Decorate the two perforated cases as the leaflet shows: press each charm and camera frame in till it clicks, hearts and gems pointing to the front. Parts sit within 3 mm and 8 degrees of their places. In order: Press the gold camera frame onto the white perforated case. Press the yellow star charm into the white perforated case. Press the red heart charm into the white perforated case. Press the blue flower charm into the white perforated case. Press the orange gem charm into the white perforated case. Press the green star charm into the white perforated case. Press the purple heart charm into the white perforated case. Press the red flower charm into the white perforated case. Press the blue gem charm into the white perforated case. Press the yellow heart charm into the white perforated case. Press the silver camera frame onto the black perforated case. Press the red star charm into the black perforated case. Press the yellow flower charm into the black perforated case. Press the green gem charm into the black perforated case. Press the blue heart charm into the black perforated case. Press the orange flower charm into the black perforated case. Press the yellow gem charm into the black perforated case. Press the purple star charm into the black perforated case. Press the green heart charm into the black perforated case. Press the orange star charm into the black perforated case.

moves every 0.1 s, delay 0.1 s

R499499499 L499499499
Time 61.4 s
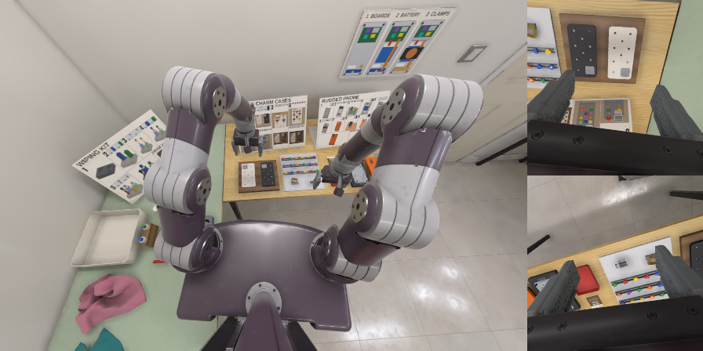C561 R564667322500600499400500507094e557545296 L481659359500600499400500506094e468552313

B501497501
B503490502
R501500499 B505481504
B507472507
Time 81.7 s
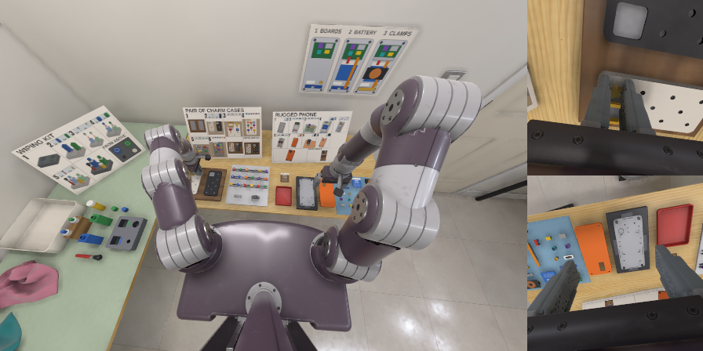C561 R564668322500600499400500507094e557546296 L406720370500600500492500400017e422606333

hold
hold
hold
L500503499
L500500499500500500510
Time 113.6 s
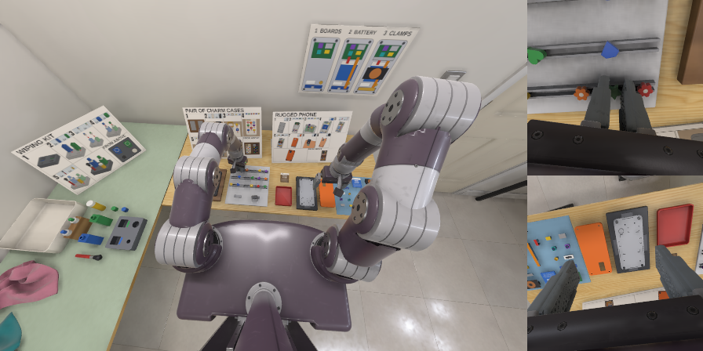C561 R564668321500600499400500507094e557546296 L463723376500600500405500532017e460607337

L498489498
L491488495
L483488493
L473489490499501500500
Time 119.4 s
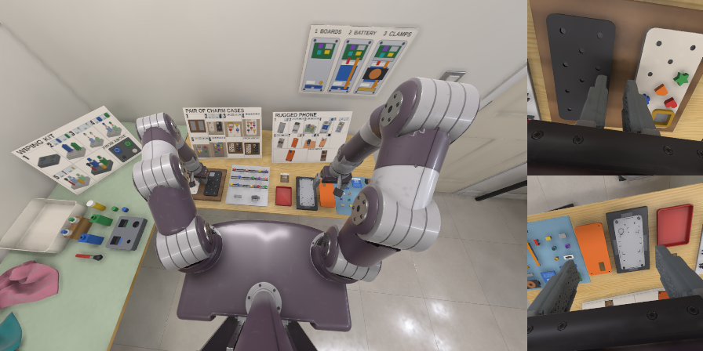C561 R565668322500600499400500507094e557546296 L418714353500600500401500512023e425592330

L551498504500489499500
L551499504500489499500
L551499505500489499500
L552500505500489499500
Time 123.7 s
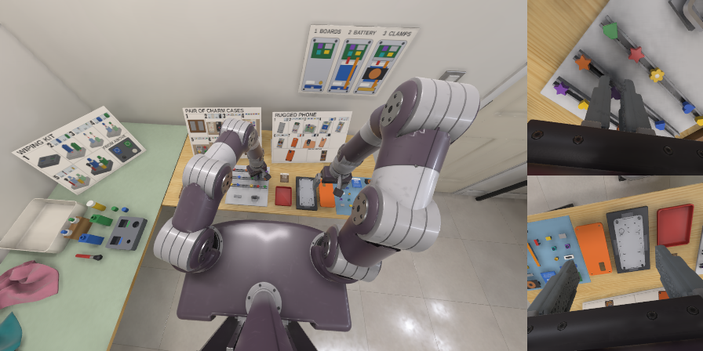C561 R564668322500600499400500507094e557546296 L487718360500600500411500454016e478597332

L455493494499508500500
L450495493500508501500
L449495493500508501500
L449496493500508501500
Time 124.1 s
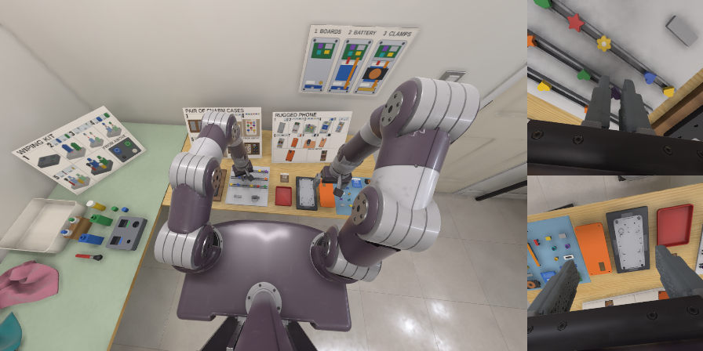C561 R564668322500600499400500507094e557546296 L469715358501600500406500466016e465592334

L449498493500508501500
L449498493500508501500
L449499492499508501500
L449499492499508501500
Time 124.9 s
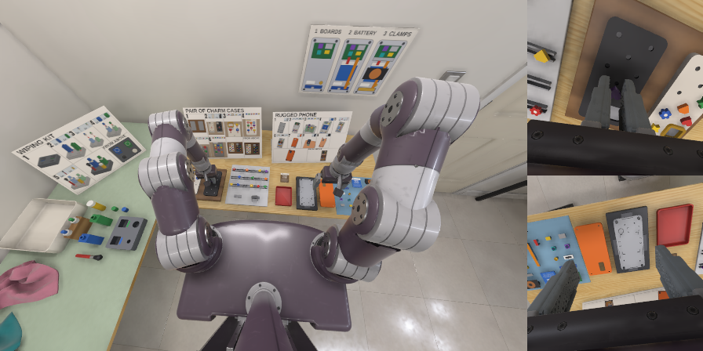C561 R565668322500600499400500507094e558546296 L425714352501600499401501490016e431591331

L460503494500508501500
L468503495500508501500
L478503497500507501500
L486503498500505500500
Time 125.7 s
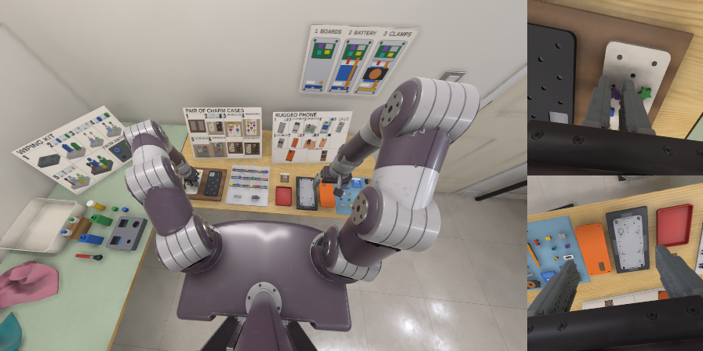C561 R565668322500600499400500507094e558546296 L404717349501600499400501508016e417596326

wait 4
L501499499
hold
hold
L501499499
hold
hold
L501502500
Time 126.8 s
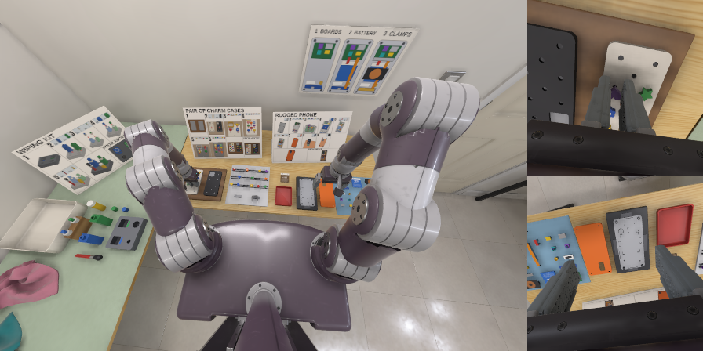C561 R565668322500600499400500507094e558546296 L404717349501600499400501508016e417596327

L501505500
L500506499
L500506499
L500506499
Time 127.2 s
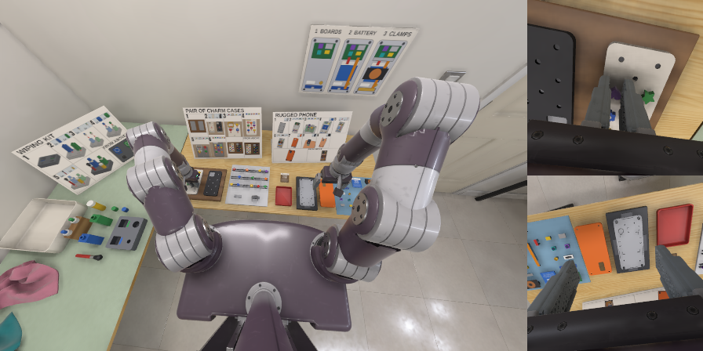C561 R565668322500600499400500507094e558546296 L404720350501600499400501507016e417598327

L501506499
L501506499
L501506499
hold
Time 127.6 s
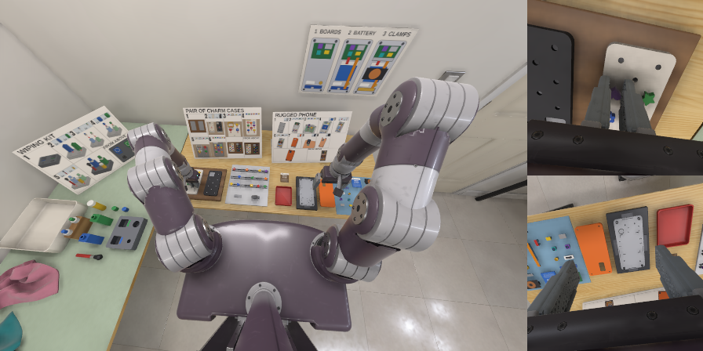C561 R565668322500600499400500507094e557546297 L404720350500600499400500507016e416599328

L501505499
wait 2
L501502499
L501500499500500500510
L501499499500500500506
hold
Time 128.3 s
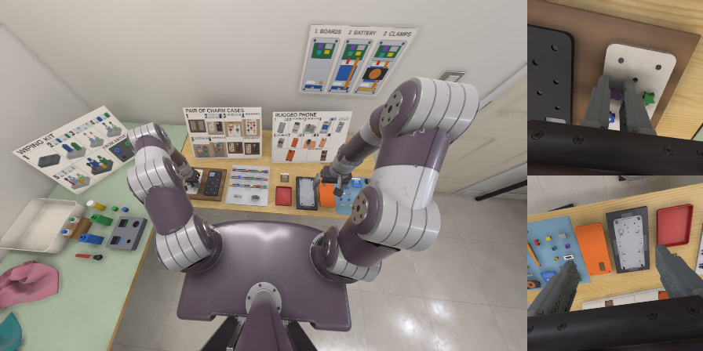C561 R565668322500600499400500507094e558546296 L404720350500600499400500507026e417598327

hold
L500498499
L500494499
L502490500500499500500
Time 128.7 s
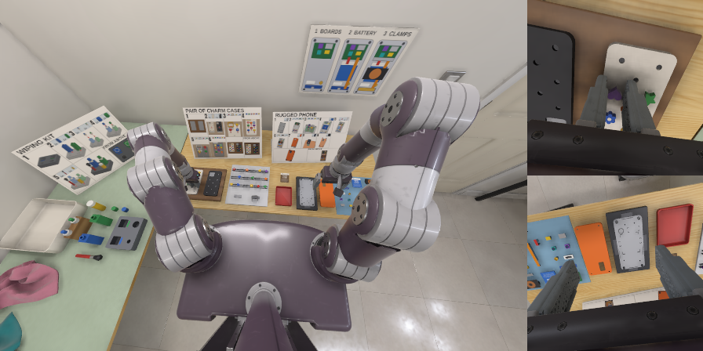C561 R565668322500600499400500507094e558546296 L404720350500600499400500507022e417598327

L509489503500497500500
L517489508500495500500
L527491513500493500500
L535493517500493500500
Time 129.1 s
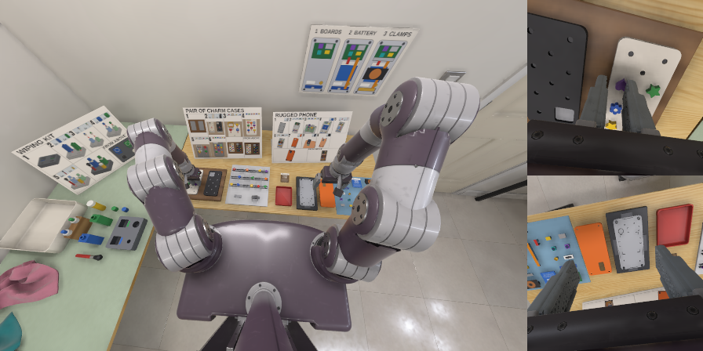C561 R565668322500600499400500507094e558546296 L408716352500600499400500503022e420594328

L542495520500493500500
L546497522500493500500
L548499523501494499500
L548500523501494499500
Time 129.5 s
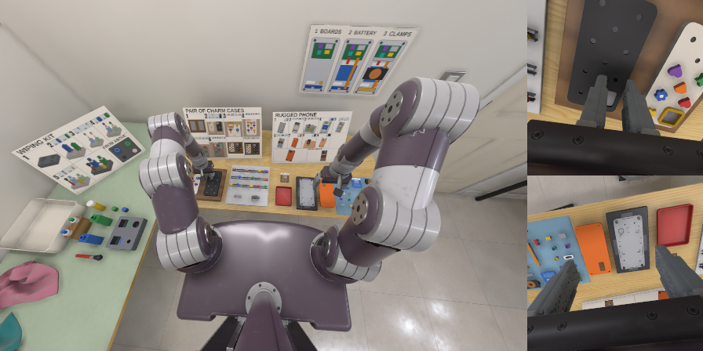C561 R565668322500600499400500507094e557546296 L425714360499600499400499492022e433593333

L547502523501493499500
L545504521501493499500
L538506519501493500500
L529507514500494500500
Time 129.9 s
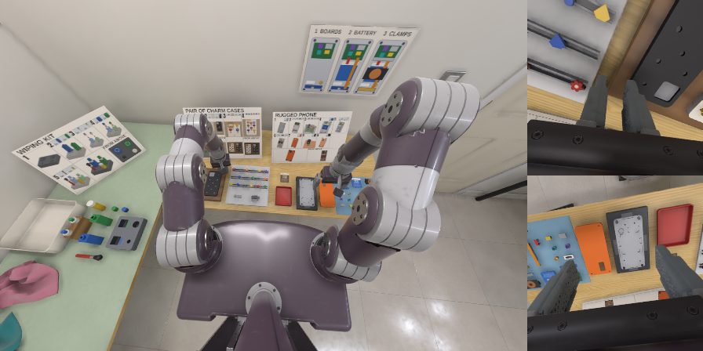C561 R565668322500600499400500507094e557546296 L445715371499600500402499482022e448597336

L520508509500495499500
L512507505501496499500
L505504502
L501502500
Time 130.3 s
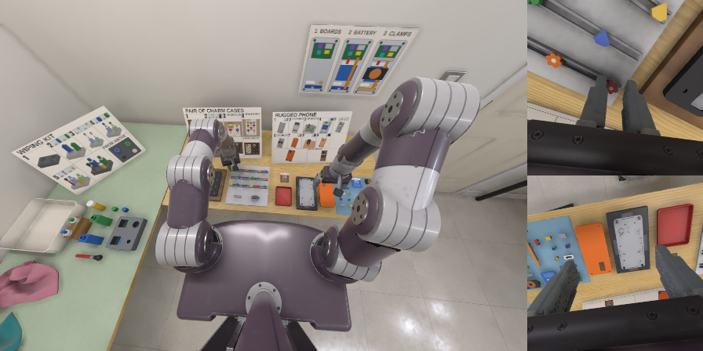C561 R564668321500600499400500507094e557546296 L454719375499600499404499474022e454603338

hold
hold
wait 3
L499499499
hold
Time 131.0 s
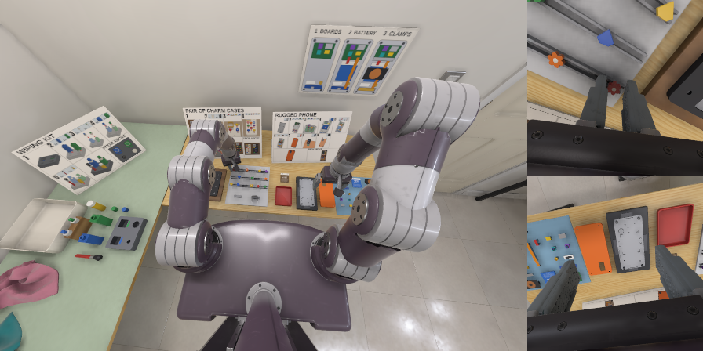C561 R564668321500600499400500507094e557546296 L455720376500600500404500474022e454604338

hold
hold
L500504500500499500500
L501508500
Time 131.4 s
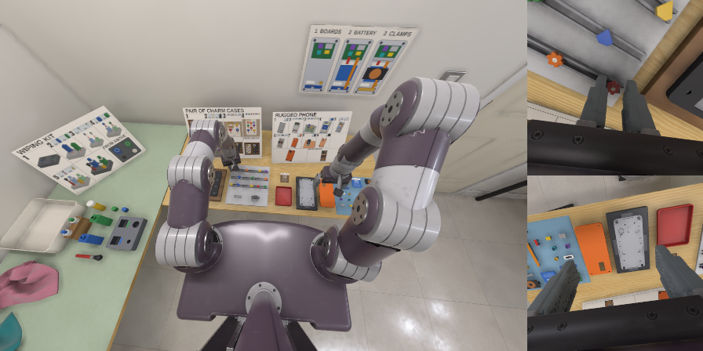C561 R564668322500600499400500507094e557546296 L455720376500600500404500473022e454604338

L501507500
L500504499
hold
hold
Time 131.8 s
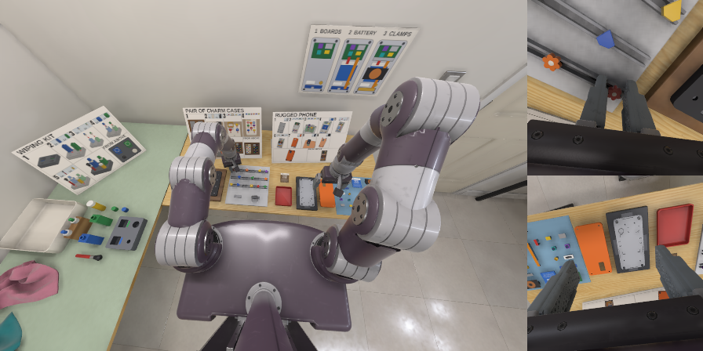C561 R564668321500600499400500507094e557546296 L455723376500600500404499473022e454607338

L500499499500499500478
hold
hold
hold
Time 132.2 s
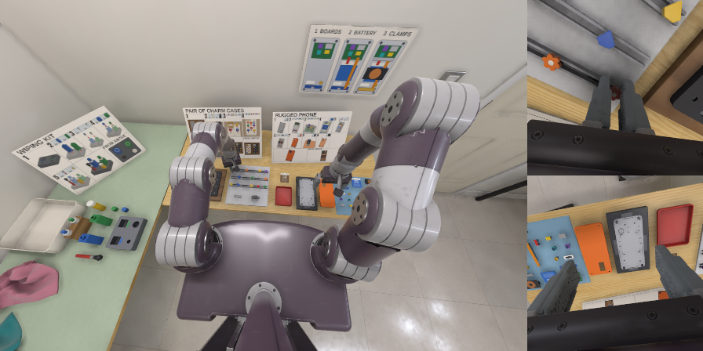C561 R564668321500600499400500507094e557546296 L455723376499600500404499472015e454607338

L500498499
L500493499
L498489498501501499500
L492487495500503499500
L485487491500505500500
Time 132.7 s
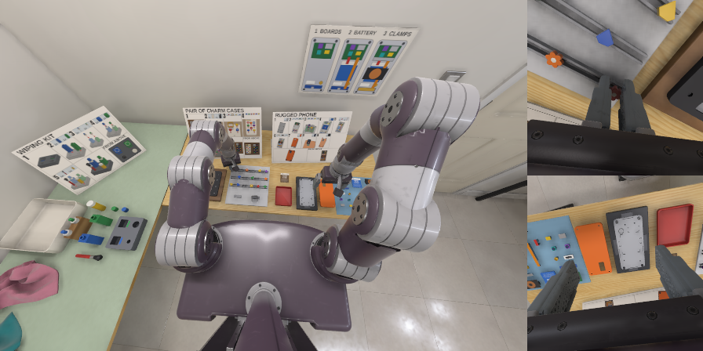C561 R564668321500600499400500507094e557546296 L454720375500600501404500473015e454604338

L475489485499506500500
L467491481499506500500
L461492478500506501500
L458494476500506501500
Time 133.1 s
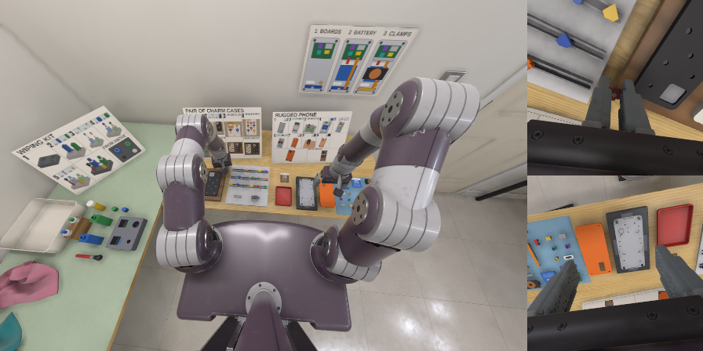C561 R564668321500600499400500507094e557546296 L442715369501600500402501482015e447597336

L456496475499506500500
L456498475499506501500
L456499476499506501500
L457499475500506501500
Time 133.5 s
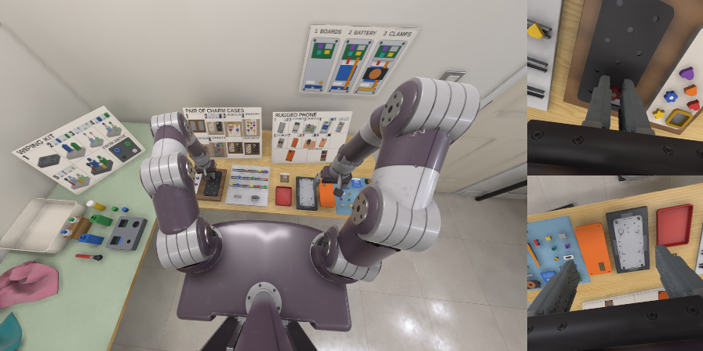C561 R565668322500600499400500507094e558546296 L424714359501600500400501491015e433593332

L458500476500506501500
L460502477499506501500
L465504480499506500500
L472504484500506500500
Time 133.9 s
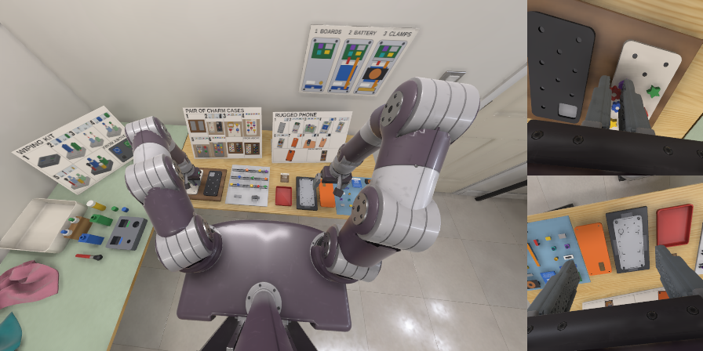C561 R565668322500600499400500507094e558546296 L406715349501600500400501500015e419593327

L481504489500505501500
Re500500499 L489504493500503501500e491504500
L495503496
hold
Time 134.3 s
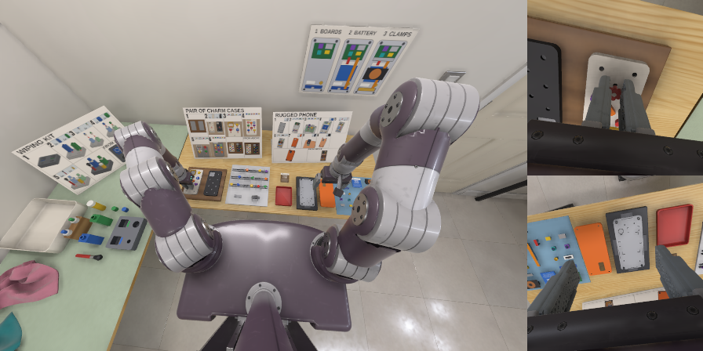C561 R565668322500600499400500507094e558546296 L399717345501600500400501507015e412594324

hold
hold
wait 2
L501499500
hold
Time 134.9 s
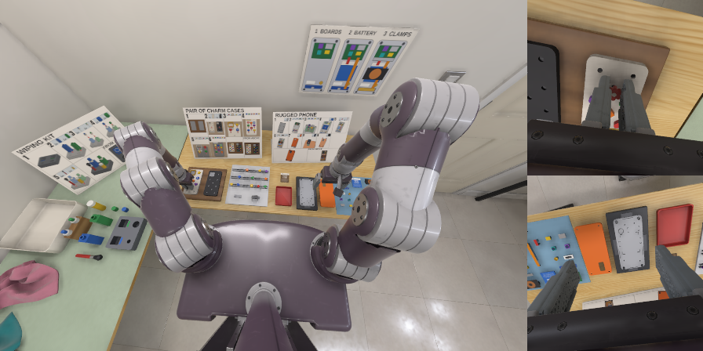C561 R565668322500600499400500507094e558546296 L398717345501600500400501507015e412595324

L501499499
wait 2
L501502499500501500500
L501505499
L500506499500501500500
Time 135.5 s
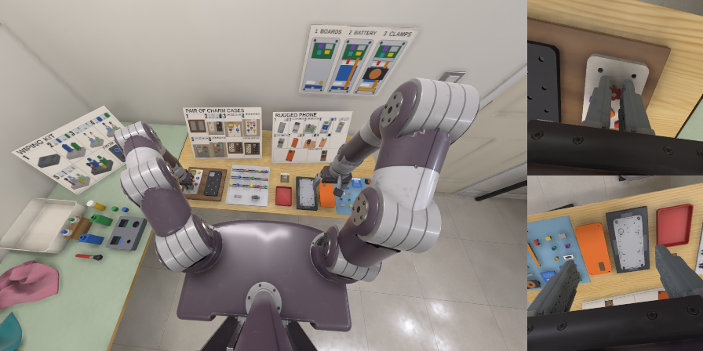C561 R565668322500600499400500507094e558546296 L399718345501600499400501507015e412595324

L500506499
L501506499
L501506499
hold
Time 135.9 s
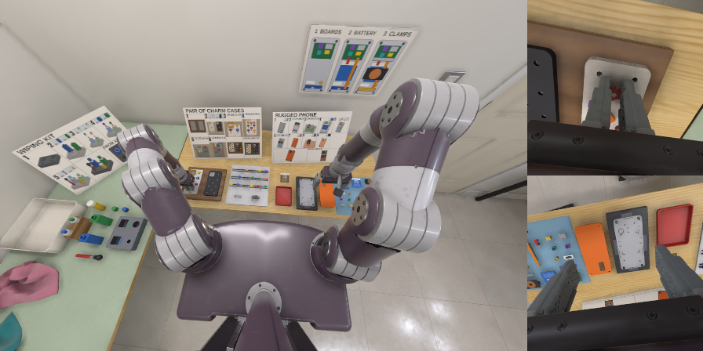C561 R565668322500600499400500507094e557546296 L398720345501600500400501508015e411598325

L501506499
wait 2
L501502499
L501500499500500500510
L501499499500500500506
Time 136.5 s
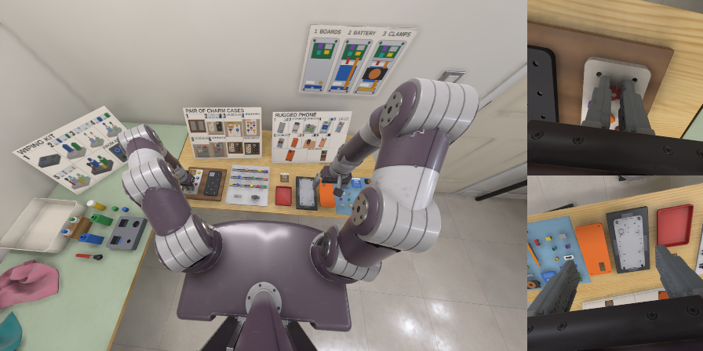C561 R565668322500600499400500507094e557546296 L398720345500600500400500508015e411598325

hold
hold
hold
L500494499
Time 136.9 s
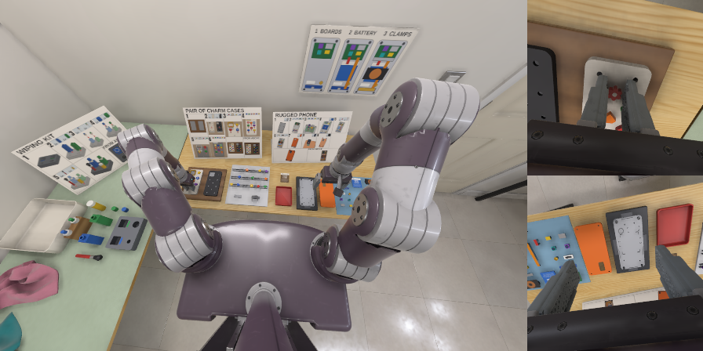C561 R565668322500600499400500507094e558546296 L399720345500600500400500508021e412597324

L502490500
L510489502500499500500
L519490504500498500503
L529492506500497500500
